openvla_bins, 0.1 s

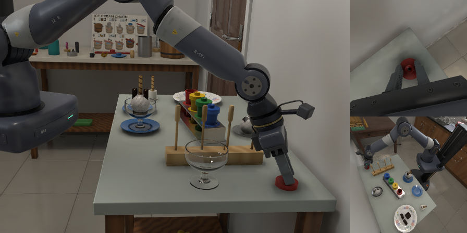R 250 128 777, 39 90 19, -27 31 -91, 29. Camera 395, 4 -94 -33

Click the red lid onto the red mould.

128 128 128 128 128 129 53
